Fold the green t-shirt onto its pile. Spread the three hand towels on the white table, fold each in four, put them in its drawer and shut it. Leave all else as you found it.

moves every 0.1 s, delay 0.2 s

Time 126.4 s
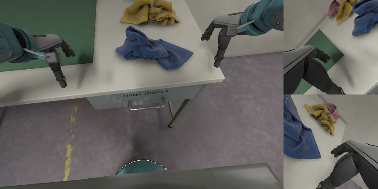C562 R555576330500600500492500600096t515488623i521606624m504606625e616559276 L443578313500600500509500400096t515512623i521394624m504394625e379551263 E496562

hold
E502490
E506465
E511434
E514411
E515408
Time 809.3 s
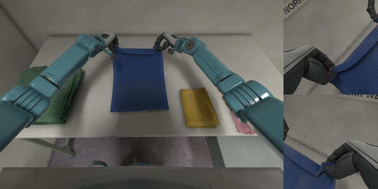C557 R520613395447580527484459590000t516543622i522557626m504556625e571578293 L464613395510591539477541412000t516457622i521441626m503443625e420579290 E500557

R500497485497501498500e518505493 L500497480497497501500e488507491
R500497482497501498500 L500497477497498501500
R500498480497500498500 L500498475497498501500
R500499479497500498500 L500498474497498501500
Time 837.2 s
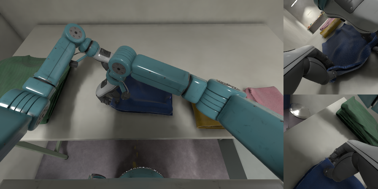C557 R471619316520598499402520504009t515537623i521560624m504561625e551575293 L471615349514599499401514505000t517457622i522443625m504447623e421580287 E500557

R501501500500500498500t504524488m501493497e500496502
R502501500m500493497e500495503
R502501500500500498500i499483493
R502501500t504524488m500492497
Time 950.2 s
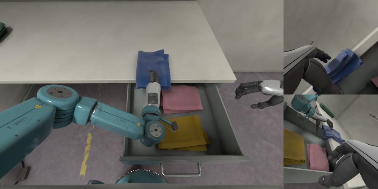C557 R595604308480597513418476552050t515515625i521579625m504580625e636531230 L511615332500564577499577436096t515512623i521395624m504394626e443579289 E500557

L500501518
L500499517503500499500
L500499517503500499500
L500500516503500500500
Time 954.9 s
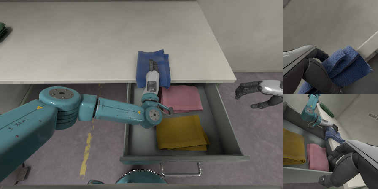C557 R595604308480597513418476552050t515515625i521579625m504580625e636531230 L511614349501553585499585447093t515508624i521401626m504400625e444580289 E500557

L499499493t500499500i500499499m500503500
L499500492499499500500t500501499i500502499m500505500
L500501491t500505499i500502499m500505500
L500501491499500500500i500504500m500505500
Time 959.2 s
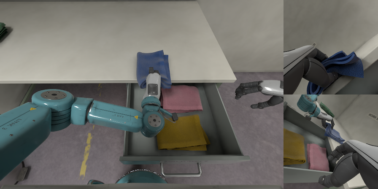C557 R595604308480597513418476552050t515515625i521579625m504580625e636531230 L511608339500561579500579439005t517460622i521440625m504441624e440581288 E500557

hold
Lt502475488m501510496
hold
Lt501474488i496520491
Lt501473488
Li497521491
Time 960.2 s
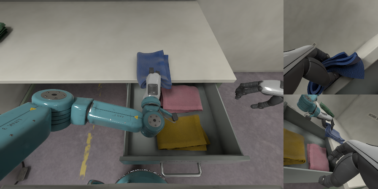C557 R595604308480597513418476552050t515515625i521579625m504580625e636531230 L511608339500561579500579439005t518461623i527442625m505441625e440581288 E500557

L500499500499500500500
L500495501498500500500t501472487
L500491503497500500500
L500487504497500500500
L500484505497500500500
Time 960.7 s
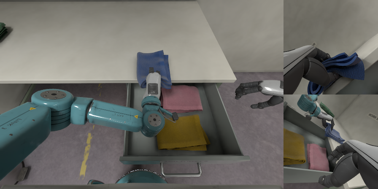C557 R595604308480597513418476552050t515515625i521579625m504580625e636531230 L511608339500562578500578438005t518461623i528443625m505441625e440581288 E500557

L500482506497500500500
L500481506497500501500t502471486m500512495e498488508
L500480505497500501500e498487508
L500480505497501500500e497488507
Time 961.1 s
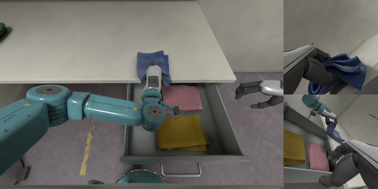C557 R595604308480597513418476552050t515515625i521579625m504580625e636531230 L511601341500566575500575434004t517461623i528444625m505441625e438578290 E500557

L500479504496501500500e496489507
L500479504495502500500e496488507
L500477504494502500500e496487507
L500476504493502500500e496486506
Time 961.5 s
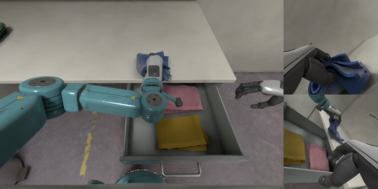C557 R595604308480597513418476552050t515515625i521579625m504580625e636531230 L511593343501570572499572430004t517462623i528444625m504442625e437573293 E500557

L500475503493503501500i492518492e496485506
L500475503494503501500e496485506
L499476503494503500500e496486506
L499477502493503500500t503470486i492518492e496486506
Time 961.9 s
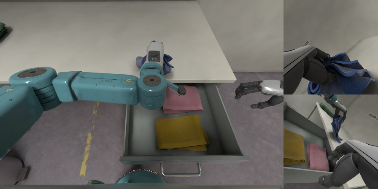C557 R595604308480597513418476552050t515515625i521579625m504580625e636531230 L511585344503576565497566424004t516462623i528444625m504442625e436567296 E500557

L499477499493506501500e493485505
L498476496493508501500i494520491e490485504
L497478492493509501500m501511495e489486503
L497481490493509501500
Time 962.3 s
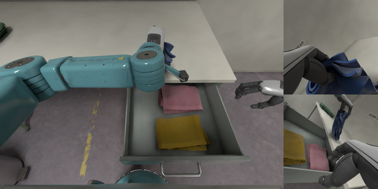C557 R595604308480597513418476552050t515515625i521579625m504580625e635531230 L511574344506582557491557418004t514462624i521443625m504443625e434561298 E500557

L497487489493510502500t504469485
L497493488494511502500t504469485
L497498487495512502500
L498501485496512501500
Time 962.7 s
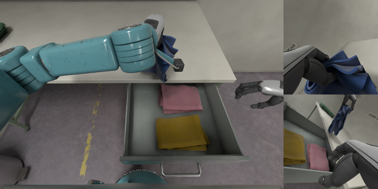C557 R595604308480597513418476552050t515515625i521579625m504580625e636531230 L510566340511588547479548415004t515462624i524444625m504443625e429556299 E500557

L498502483496512502500
L498503481496513502500
L497502481496513502500
L497503481496512502500
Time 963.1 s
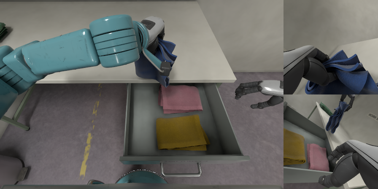C557 R595604308480597513418476552050t515515625i521579625m504580625e636531230 L509566333516591539463542417004t516462624i524444625m504444625e422556298 E500557

L498503482496512502500e486496497
L499504483496513502500
L499504484497513502500
L499505484497513503500
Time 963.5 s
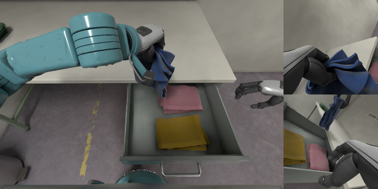C557 R595604308480597513418476552050t515515625i521579625m504580625e636531230 L509568325520593530447536423004t516462624i524444625m505444625e416555297 E500557

L499506484497513503500
L499507484497513503500
L499509484497512503500
L500510484498512503500
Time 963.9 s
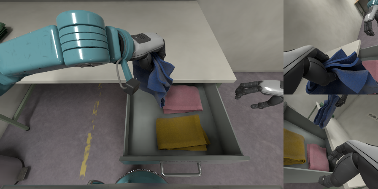C557 R595604308480597513418476552050t515515625i521579625m504580625e636531230 L508570318521595523434531432004t517462624i524444625m505444625e412555295 E500557

L500510485498513503500
L499510486497513503500
L499511486497513503500
L500511486497513504500
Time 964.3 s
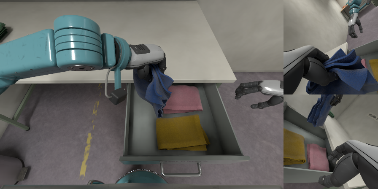C557 R595604308480597513418476552050t515515625i521579625m504580625e636531230 L508574310521597516420526446004t518463624i524444625m504445625e409555293 E500557

L500511487498512504500
L501511487498512503500
L500513487499512502500
L500514487499511503500
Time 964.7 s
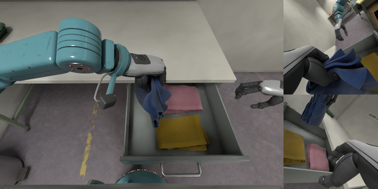C557 R595604308480597513418476552050t515515625i521579625m504580625e636531230 L508579304518598508410520461004t518463624i524444625m504445625e407556293 E500557

L501515487499511503500i496521490
L502515487499511503500
L501514488499511503500e501501501
L501513489499511503500e502500501
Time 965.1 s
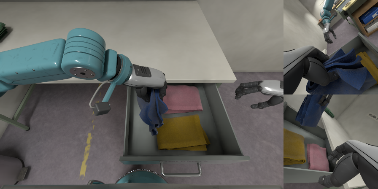C557 R595604308480597513418476552050t515515625i521579625m504580625e636531230 L508585299515599504404516476004t518463624i523444625m504445625e407557292 E500557

L501511492500511502500e503500501
L501508494500510502500
L500505497499506502500
hold
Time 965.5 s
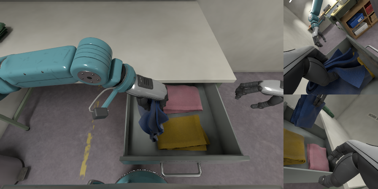C557 R595604308480597513418476552050t515515625i521579625m504580625e636531230 L508590294512599501401512490003t517462624i520443625m504446624e408558292 E500557

hold
hold
hold
hold
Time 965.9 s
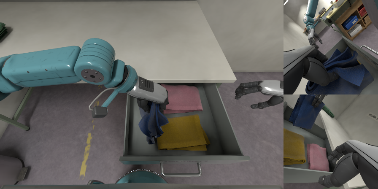C557 R595604308480597513418476552050t515515625i521579625m504580625e636531230 L508592293510599500401510497003t517462624i520443625m504446624e409558293 E500557

hold
hold
hold
hold
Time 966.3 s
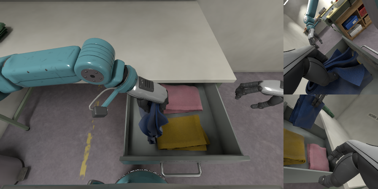C557 R595604308480597513418476552050t515515625i521579625m504580625e636531230 L508591293510599500401510497003t517462624i520443625m504446624e409558293 E500557

hold
hold
hold
hold
hold
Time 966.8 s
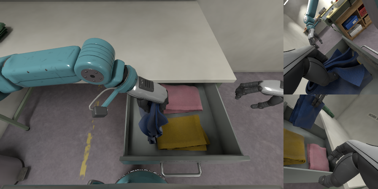C557 R595604308480597513418476552050t515515625i521579625m504580625e636531230 L508591293510599500401510497003t517462624i520443625m504446624e409558293 E500557

hold
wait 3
L503503499501501500500
L506506499501502501500
L508509500500502502500
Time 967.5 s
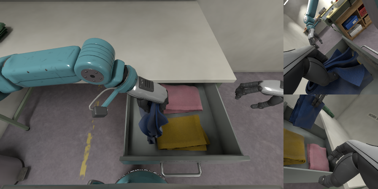C557 R595604308480597513418476552050t515515625i521579625m504580625e636531230 L508591293510599500401510497003t517462624i520443625m504446624e409558293 E500557

L509510500500502501500
L510512500500502501500
L511513500500501501500
L512513500500500501500
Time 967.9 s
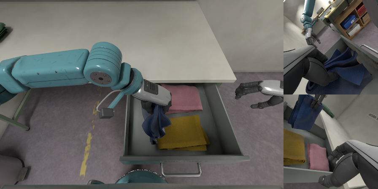C557 R595604308480597513418476552050t515515625i521579625m504580625e635531230 L511595293509600500400509500003t517462624i520443625m504446624e412559294 E500557

L512514499500500501500
L513514499500500502500
L515514500
L516514500500500502500
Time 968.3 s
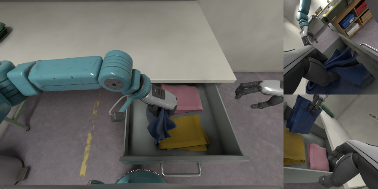C557 R595604308480597513418476552050t515515625i521579625m504580625e636531230 L516600293507600500400507501003t517463624i520443625m504446624e417563294 E500557

L516514500500500502500
L516514500501500502500
L516514500501500502500
L517514499500500503500
